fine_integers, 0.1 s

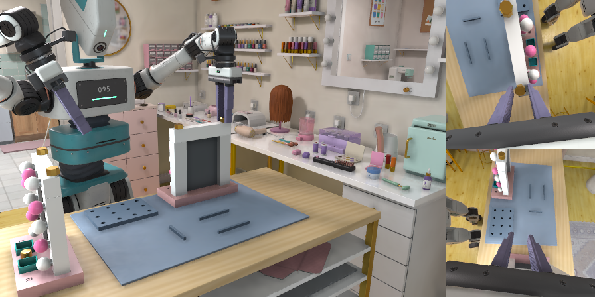R 503 -301 307, 16 40 -90, 93 -36 0, 33. L 557 178 265, 0 0 -100, -96 29 0, 34. Base. Camera 1338 -791 503, -61 75 -27, 78 63 1
50305,-30142,30653,-23416,-16087,-5326,3336,55653,17758,26458,-18740,25198,8,3433,0,0,0

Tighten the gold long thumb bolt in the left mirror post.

50332,-30121,30680,-23423,-16097,-5346,3336,55654,17758,26458,-23840,20442,13,3432,18,2,2
